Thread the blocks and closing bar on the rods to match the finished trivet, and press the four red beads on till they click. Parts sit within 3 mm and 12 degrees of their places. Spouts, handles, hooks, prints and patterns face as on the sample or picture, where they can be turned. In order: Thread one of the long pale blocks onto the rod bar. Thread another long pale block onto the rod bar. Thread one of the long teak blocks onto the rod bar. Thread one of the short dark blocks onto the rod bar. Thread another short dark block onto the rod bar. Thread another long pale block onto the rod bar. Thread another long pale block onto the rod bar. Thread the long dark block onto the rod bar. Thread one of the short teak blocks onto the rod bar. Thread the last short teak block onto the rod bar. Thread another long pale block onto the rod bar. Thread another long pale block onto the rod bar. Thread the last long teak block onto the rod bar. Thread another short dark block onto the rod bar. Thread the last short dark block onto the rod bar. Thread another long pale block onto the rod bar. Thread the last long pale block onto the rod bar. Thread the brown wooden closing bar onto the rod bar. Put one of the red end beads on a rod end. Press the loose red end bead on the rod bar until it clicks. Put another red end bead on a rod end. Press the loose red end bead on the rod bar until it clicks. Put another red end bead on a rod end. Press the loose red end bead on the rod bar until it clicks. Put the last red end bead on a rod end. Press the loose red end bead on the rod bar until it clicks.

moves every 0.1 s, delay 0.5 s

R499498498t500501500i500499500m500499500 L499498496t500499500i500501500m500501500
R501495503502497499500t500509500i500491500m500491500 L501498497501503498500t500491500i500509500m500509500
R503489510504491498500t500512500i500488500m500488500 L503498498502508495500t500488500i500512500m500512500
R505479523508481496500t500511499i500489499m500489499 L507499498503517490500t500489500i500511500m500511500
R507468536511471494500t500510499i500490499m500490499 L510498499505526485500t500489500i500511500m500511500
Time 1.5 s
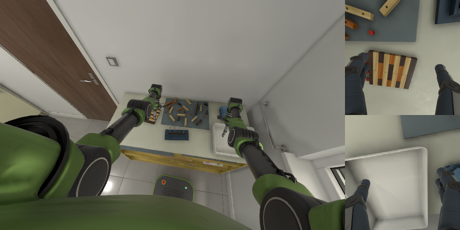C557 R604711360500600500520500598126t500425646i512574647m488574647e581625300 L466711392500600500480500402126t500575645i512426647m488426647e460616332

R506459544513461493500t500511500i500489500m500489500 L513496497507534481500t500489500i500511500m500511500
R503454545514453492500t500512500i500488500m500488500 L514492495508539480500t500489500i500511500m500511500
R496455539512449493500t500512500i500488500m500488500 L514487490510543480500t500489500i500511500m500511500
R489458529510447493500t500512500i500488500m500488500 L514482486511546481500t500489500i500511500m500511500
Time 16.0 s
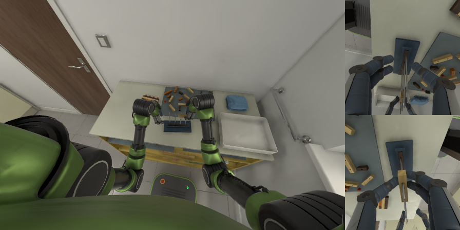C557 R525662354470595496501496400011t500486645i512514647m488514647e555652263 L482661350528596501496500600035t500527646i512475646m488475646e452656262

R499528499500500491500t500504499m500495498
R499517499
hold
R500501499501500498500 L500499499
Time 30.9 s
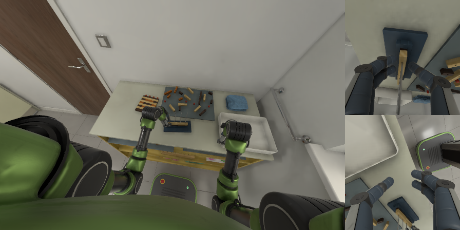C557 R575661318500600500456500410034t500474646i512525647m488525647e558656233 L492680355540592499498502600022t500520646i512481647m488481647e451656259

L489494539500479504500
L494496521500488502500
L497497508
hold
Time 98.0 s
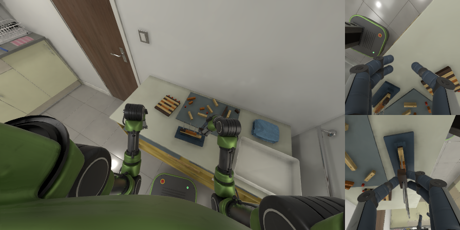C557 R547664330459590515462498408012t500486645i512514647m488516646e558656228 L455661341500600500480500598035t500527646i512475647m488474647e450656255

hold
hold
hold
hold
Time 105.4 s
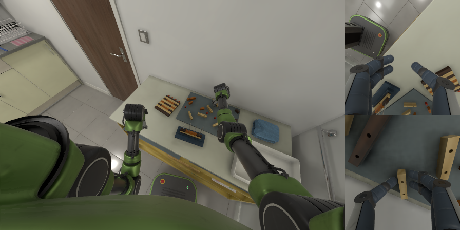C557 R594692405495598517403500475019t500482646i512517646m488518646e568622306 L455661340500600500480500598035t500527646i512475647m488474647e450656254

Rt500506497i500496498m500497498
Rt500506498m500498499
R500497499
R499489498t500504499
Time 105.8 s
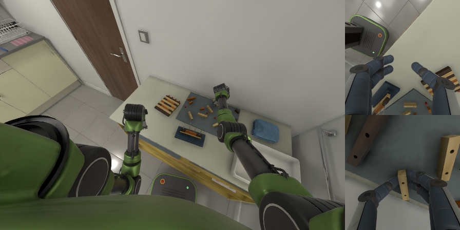C557 R595692405495598517403500475013t500486646i512515647m488516647e568622307 L455661340500600500480500598035t500527646i512475647m488474647e450656254

R499477497
R494464491500497500500m500496499
R489454481500493500500
R480454467500488500500
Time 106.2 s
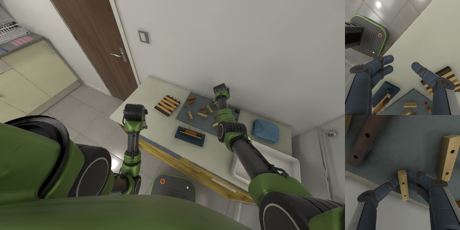C557 R595692405495598517403500475012t500487645i512515647m488516646e568622307 L455661340500600500480500598035t500527646i512475647m488474647e450656254

R473457456500485500500
R468463449499482500500
R467466447499481500500
R466469446499480500500
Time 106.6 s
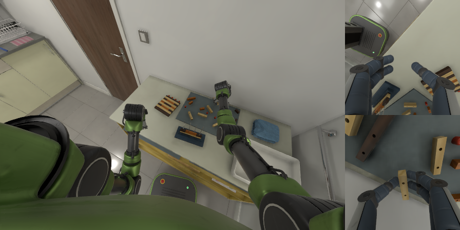C557 R593682403495598517404500472012t500486645i512515647m488516646e567627302 L455661340500600500480500598035t500527646i512475647m488474647e450656254

R466470446500480500500
R465471445499479501500
R465471445499479501500
R465472445499479501500
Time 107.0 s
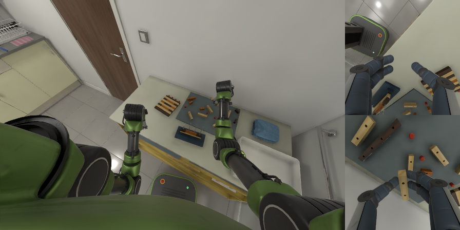C557 R583668387492598516412501453012t500486645i512515647m488516646e564640287 L455661340500600500480500598035t500527646i512475647m488474647e450656254

R465473444499480500500
R465475444499480500500
R464477443499479500500
R465481443499479501500
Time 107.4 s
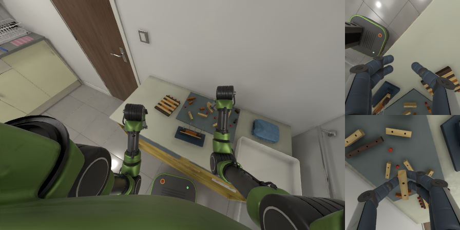C557 R571657368488598514426501433012t500486645i512515647m488516646e560648274 L455661340500600500480500598035t500527646i512475647m488474647e450656254

R466485445499480501500
R473491454499484501500
R479495466500488500500
R488498480500493500500
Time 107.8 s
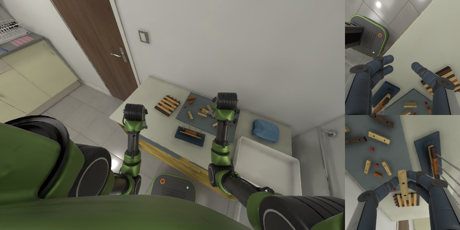C557 R559648348486598510445501417012t500486645i512515647m488516646e558652264 L455661341500600500480500598035t500527646i512475647m488474647e450656254

hold
hold
hold
hold
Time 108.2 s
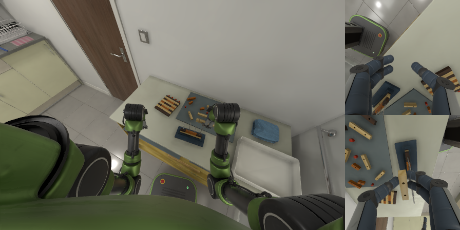C557 R549644331484598507463501407012t500486645i512515647m488516646e557654254 L455661341500600500480500598035t500527646i512475647m488474647e450656255

R500499499499500501500
R500500500
R501502501498501502500
R501502501498501502500
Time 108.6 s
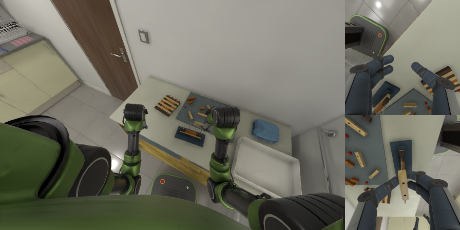C557 R547644329484598507466501406012t500486645i512515647m488515646e557655253 L455661341500600500480500598035t500527646i512475647m488474647e450656254

R501502501498501502500
hold
R500502500
R500503499
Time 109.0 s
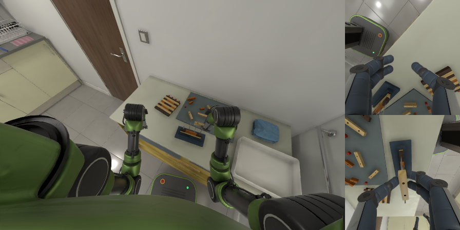C557 R547644329483598505466499406012t500486645i512515647m488515646e557655254 L455661341500600500480500598035t500527646i512475647m488474647e450656254

R500503499
R500504499
R500504499
R500505499
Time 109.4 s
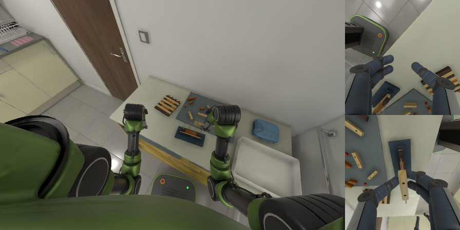C557 R547645330481598504465497406012t500486645i512515647m488515646e557654254 L455661341500600500480500598035t500527646i512475647m488474647e450656254

R500504499
R500503498
hold
hold
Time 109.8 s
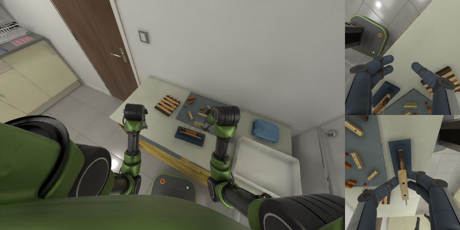C557 R547647330481598504465497406012t500486645i512515647m488515646e557655253 L455661341500600500480500598035t500527646i512475647m488474647e450656254

hold
R501511499501501503500
R502524499502501505500
R502536498503500508500
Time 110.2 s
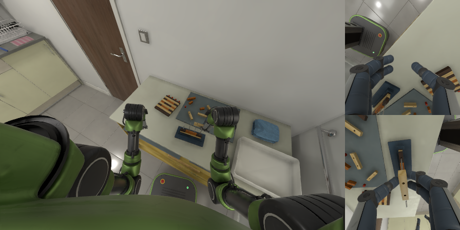C557 R547648330481598504465497406012t500486645i512515647m488515646e557655252 L455661341500600500480500598035t500527646i512475647m488474647e450656254

R502542498504500510500
R502545498505500511500
R501546498504501510500
R500540498501500503500
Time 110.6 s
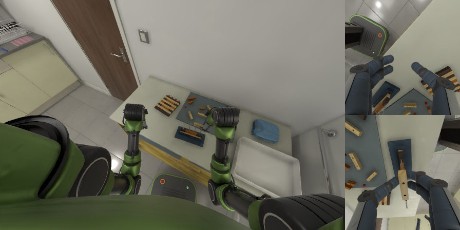C557 R548652330478598504464496407012t500486645i512515647m488515646e558655248 L455661341500600500480500598035t500527646i512475647m488474647e450656254

R499532499499500496500
R499519500498500494500
R499509500499500496500
hold
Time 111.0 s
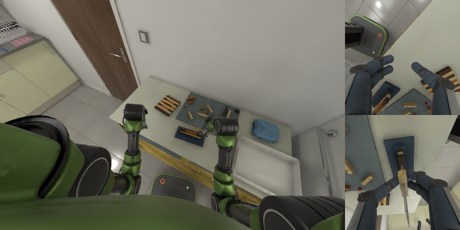C557 R548667330467594509465496406012t500486645i512515646m488516647e559656233 L455661341500600500480500598035t500527646i512475647m488474647e450656255

hold
hold
Rt500502499i500498499m500498499
Rt500501500i500499500m500500501
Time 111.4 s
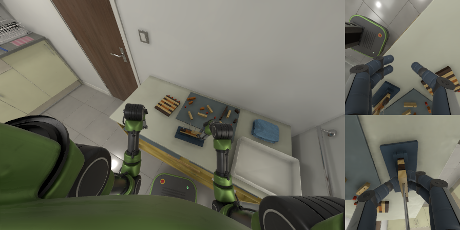C557 R548676330470595507465496407012t500486645i512515646m488516646e559656230 L455661341500600500480500598035t500527646i512475647m488474647e450656255

Rt500498500i500502500m500502500
Rt500497500i500503500m500503500
Rt500496500i500504500m500504500
Rt500491500i500508500m500508500
Rt500490500i500508500
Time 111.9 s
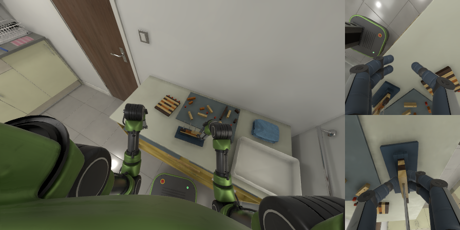C557 R548676330471595507465496407012t500486645i512515646m488515646e559656230 L455661341500600500480500598035t500527646i512475647m488474647e450656255

hold
hold
hold
R500494499
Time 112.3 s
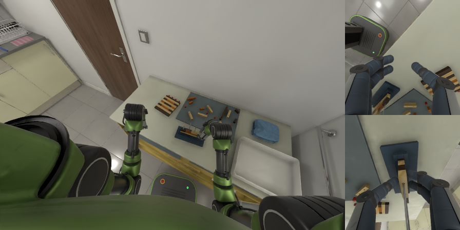C557 R548676330471595507465496407019t500482646i512519647m488519647e559656230 L455661341500600500480500598035t500527646i512475647m488474647e450656255

R500485499
R506480496500500499500
R517483491499501498500
R528492496498504497500
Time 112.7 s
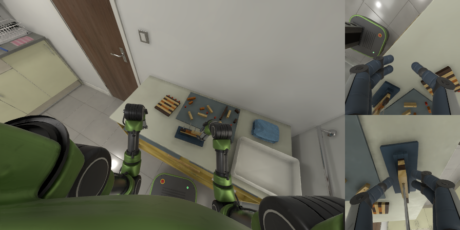C557 R548676330471595507465496407035t500474646i512525647m488525647e559656230 L455661341500600500480500598035t500527646i512475647m488474647e450656255

R534502510496509496500
R530509532496516494500
R520512552496521493500
R504513565496525493500
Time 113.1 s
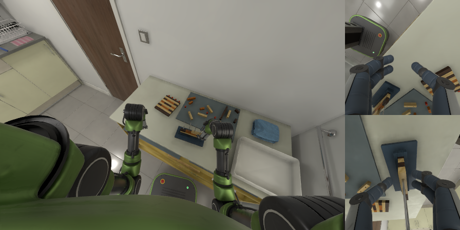C557 R549671329471596507465496407035t500473646i512526647m488525647e559656232 L455661341500600500480500598035t500527646i512475647m488474647e450656255

R489513570496528492500
R475514567496530492500
R463515562496531492500
R455517557496531492500
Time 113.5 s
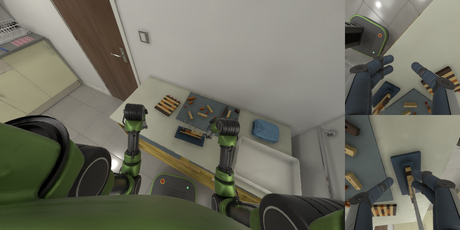C557 R560672336477597506452494412035t500473646i512526647m488525647e559656242 L455661341500600500480500598035t500527646i512475647m488474647e450656255

R451518553495530492500
R455517546495527494500
R465513536496522496500
R478509522497515497500
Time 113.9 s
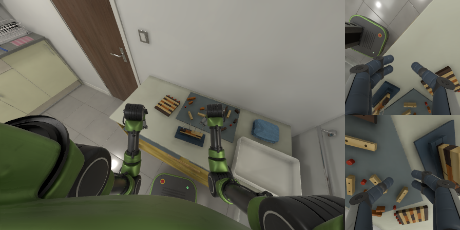C557 R555678359488599506425495434035t500473646i512526647m488525647e555651266 L455661341500600500480500598035t500527646i512475647m488474647e450656254

R490504510
R497501502
hold
hold
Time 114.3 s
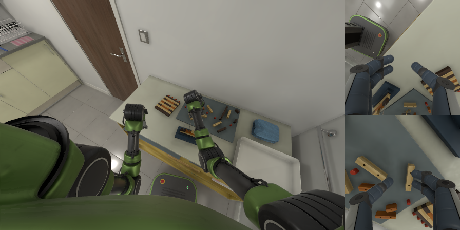C557 R539684378499600502407499464035t500473646i512526647m488525647e544637289 L456661340500600500480500598035t500527646i512475647m488474647e450656254

hold
hold
hold
R501499498
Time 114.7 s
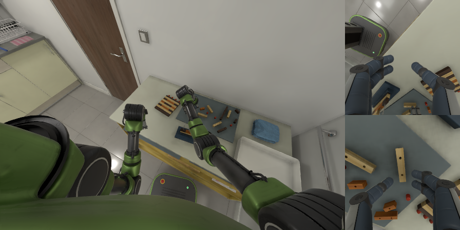C557 R535686382501600500404501474035t500473646i512526647m488525647e541633294 L455661340500600500480500598035t500527646i512475647m488474647e450656254

R502499498
hold
hold
hold
R500507499500500501500t500504500i500496500m500495500
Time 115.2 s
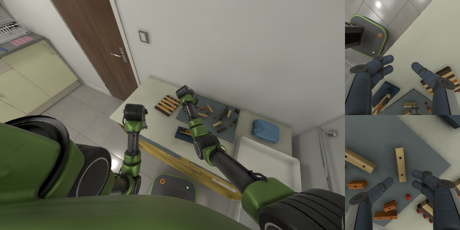C557 R535686382501600500404501473035t500473646i512526647m488525647e542633294 L455661340500600500480500598035t500527646i512475647m488474647e450656254

R499514499t500505500i500495500
R500517499t500505500i500495500m500495500
R500515499t500505500i500495500m500495500
R500510499t500505500i500495500m500495500
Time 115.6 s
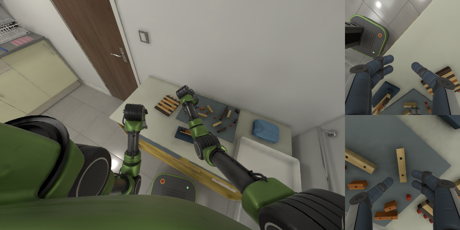C557 R535686382501600500404501473035t500473646i512526647m488525647e542633294 L455661340500600500480500598035t500527646i512475647m488474647e450656254

R500506499t500505500i500495500m500495500
Rt500505500i500495500m500495500
Rt500505500i500495500m500495500
Rt500505500i500495500m500494500
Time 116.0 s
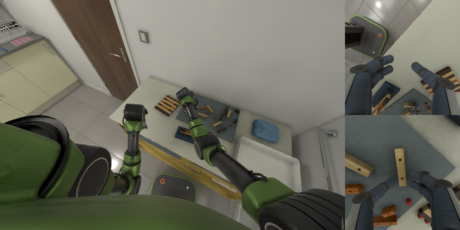C557 R535691382500600500404500473025t500478646i512521647m488520647e542633294 L455661340500600500480500598035t500527646i512475647m488474647e450656254

Rt500502499i500499499m500498499
Rt500505498i500497498m500496498
hold
Ri500496499
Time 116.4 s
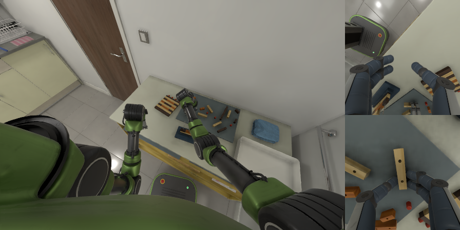C557 R535693382500600500404500473013t500484646i512515647m488514647e542633294 L455661340500600500480500598035t500527646i512475647m488474647e450656254

R501498499t500505498
R501489499
R500478498
R498462494500496500500
R496449487500492500500
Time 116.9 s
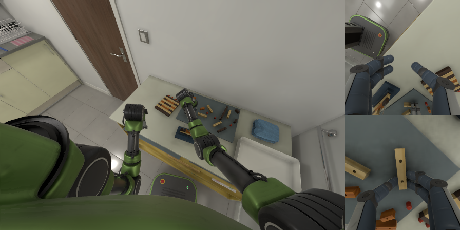C557 R535693382500600500404500473012t500485646i512514646m488514647e542633294 L455661340500600500480500598035t500527646i512475647m488474647e450656254

R492443477500484500500
R489443467500478500500
R486446460500472500500
R484447456499470500500
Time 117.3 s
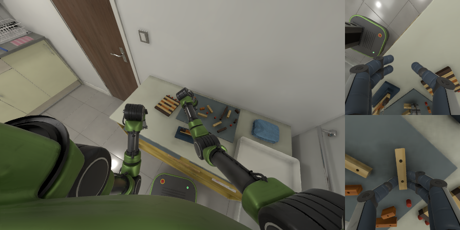C557 R535688382500600500404500473012t500485645i512514647m488514647e542634293 L455661340500600500480500598035t500527646i512475647m488474647e450656254

R484449454499468500500
R483452453499467500500
R482459451500466500500
R481467449500466500500
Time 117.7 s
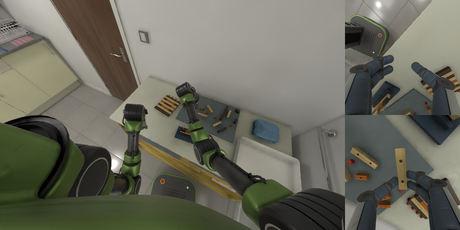C557 R532669374500600501411500454012t500486645i512514647m488514647e542640285 L455661340500600500480500598035t500527646i512475647m488474647e450656254

R483479455500471500500
R487490465500478500500
R493497479499487500500
hold
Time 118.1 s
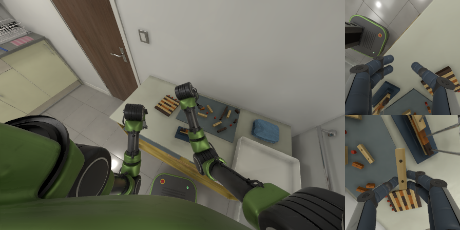C557 R526651358500600500435500424012t500486645i512514647m488514647e541645277 L455661340500600500480500598035t500527646i512475647m488474647e450656254

hold
R500500499
hold
hold
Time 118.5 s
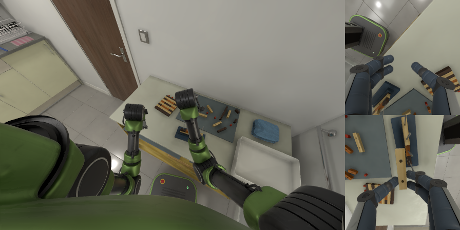C557 R521644344500600501464501407012t500486645i512514647m488514647e542648270 L456661341500600500480500598035t500527646i512475647m488474647e450656255

hold
R500500498
R499501496
R498502495499499500500
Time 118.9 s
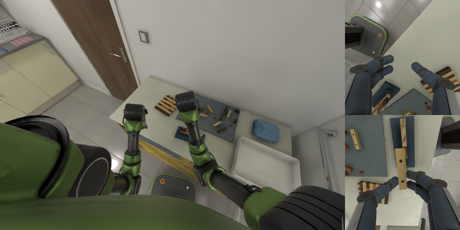C557 R520644342500600500466500406012t500486645i512514647m488514647e542648269 L456661341500600500480500598035t500527646i512475647m488474647e450656254

R498502494
R498501494498499500500
R499501494
R499501495
R500502496
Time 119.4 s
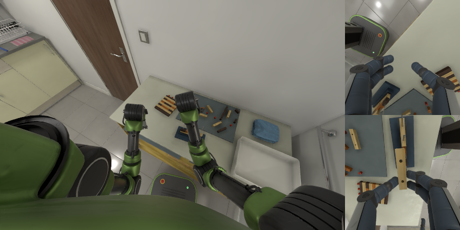C557 R520645342500600500466500406012t500486645i512514647m488514647e542648269 L455661341500600500480500598035t500527646i512475647m488474647e450656254

R500502497
R500503498
R500503499
R501504499
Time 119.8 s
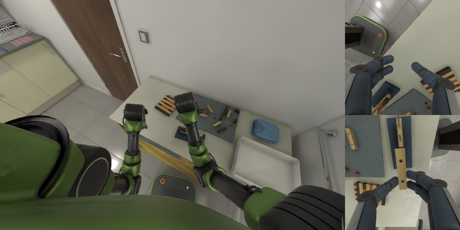C557 R519645340500600498467498406012t500486645i512514647m488514647e542648269 L456661341500600500480500598035t500527646i512475647m488474647e450656254

R501504499
R501505499
hold
R500502499
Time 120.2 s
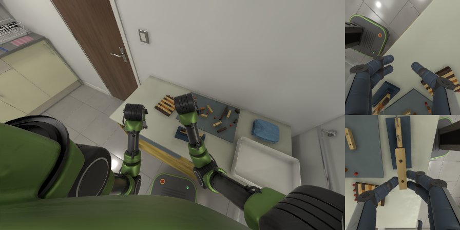C557 R519646340500600498467498406012t500486645i512514647m488514647e542649268 L455661341500600500480500598035t500527646i512475647m488474647e450656254

hold
hold
hold
R500508499498499496500
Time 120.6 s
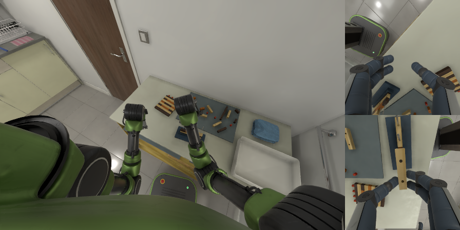C557 R519648340500600498467498406012t500486645i512514647m488514647e543649266 L455661341500600500480500598035t500527646i512475647m488474647e450656254

R500517499497499492500
R499527500495499487500
R498532500494500482500
R498535500493500479500
R497535500493500479500t500504499i500495498m500495498
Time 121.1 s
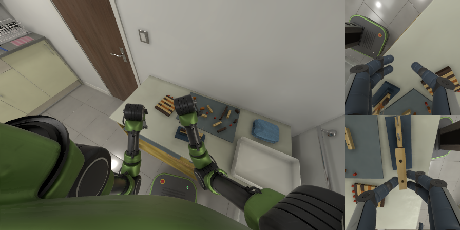C557 R519649340500600498467498406012t500486645i512514647m488514647e542649266 L455661341500600500480500598035t500527646i512475647m488474647e450656254

R498531500494500482500
R499524499495500486500
R500514499497500492500
hold
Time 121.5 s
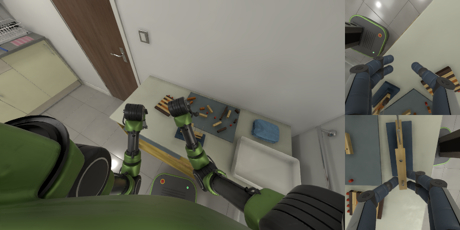C557 R519657340514599492468497405012t500486645i512514647m488514647e541650265 L455661341500600500480500598035t500527646i512475647m488474647e450656254

R501502499500500499500
hold
hold
R501500498502500506500
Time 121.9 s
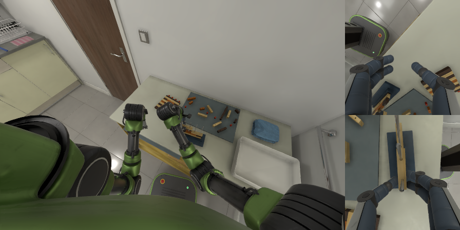C557 R519668340536592485467497406011t500485646i512514647m488513646e538649265 L456661341500600500480500598035t500527646i512475647m488474647e450656254

R501500498504500511500m500497499
R502500498505500513500
R502501499504500512500
R501503499
